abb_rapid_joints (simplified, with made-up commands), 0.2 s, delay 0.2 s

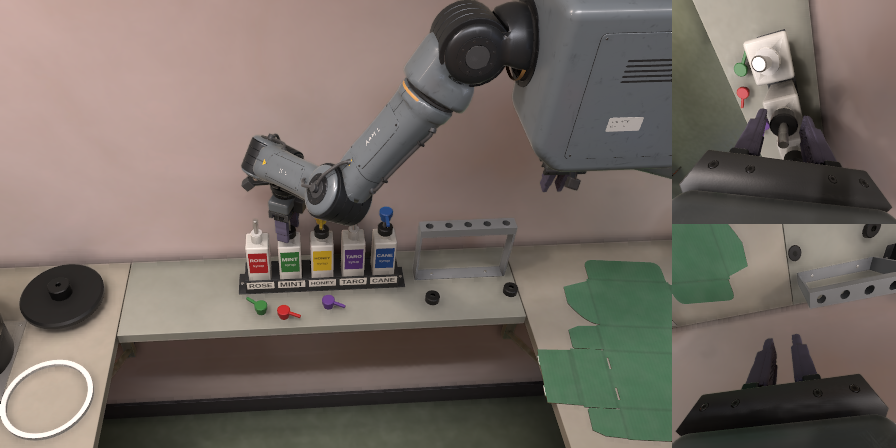R joints -5 26 -51 117 6 -85 50, 304 -82 303, 26 1 -96, 0 100 1, 24. L joints -9 33 20 70 -66 -52 -72, 300 537 195, 0 0 -100, 91 -41 0, 47. Torso joints 765. Base. Camera -850 507 1336, 71 -5 -70, -7 -100 1
T_ROB_R: MoveAbsJ [-5.3,25.8,-50.6,117.4,5.7,-84.5,49.5], v10, fine, tool0;
T_ROB_R: g_MoveTo 24.1;
T_ROB_L: MoveAbsJ [-8.8,32.8,19.6,70.0,-65.6,-52.4,-71.7], v10, fine, tool0;
T_ROB_L: g_MoveTo 47.3;
Set_torso [764.5];
Set_base [0.0,0.0,0.0];

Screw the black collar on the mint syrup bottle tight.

T_ROB_L: MoveAbsJ [-6.3,21.4,34.6,71.1,-62.1,-65.8,-38.8], v300, fine, tool0;
Set_base [0.0,0.2,0.0];
